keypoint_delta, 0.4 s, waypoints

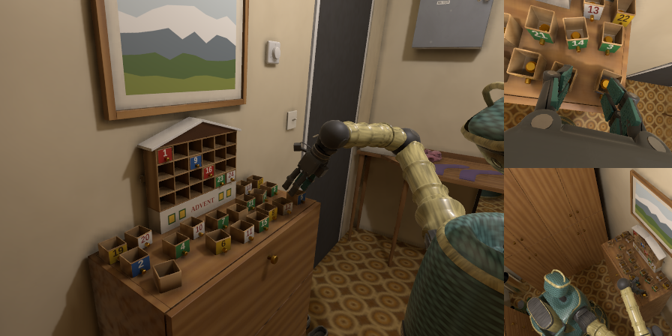R 164 383 973, -38 86 34, 68 1 73, 62. Camera 468, 1 32 95, 100 -3 0

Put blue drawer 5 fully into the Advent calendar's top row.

R552508509505501506510500501
